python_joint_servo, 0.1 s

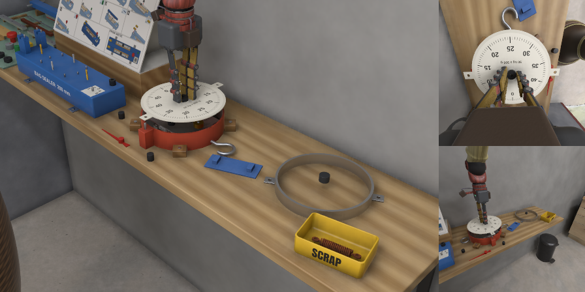R joints 8 32 30 74 0 44 92, 679 -91 102, -1 0 -100, -98 18 0, 21. Torso joints 313. Camera -236 -845 723, 68 48 -55, 58 -82 0
arm.servo_j([0.141, 0.551, 0.531, 1.296, -0.004, 0.763, 1.610])
arm.gripper.move(0.021)
torso.move(0.313)

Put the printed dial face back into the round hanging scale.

arm.servo_j([0.134, 0.556, 0.535, 1.296, 0.003, 0.753, 1.615])
arm.gripper.move(0.000)
